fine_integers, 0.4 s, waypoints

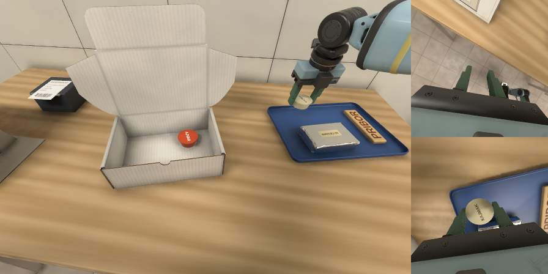R 658 -394 874, 14 -2 -99, -8 -100 1, 56. L 332 462 948, 35 -2 -94, -1 -100 1, 36. Base. Head -10 45. Camera 227 -14 1200, 70 -12 -71, -17 -98 0
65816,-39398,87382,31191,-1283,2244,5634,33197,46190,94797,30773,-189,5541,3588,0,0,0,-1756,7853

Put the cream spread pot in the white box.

57642,-26579,92645,31261,-953,2237,5043,33192,46182,94797,30773,-189,5538,3588,2,10,0,-1762,7850
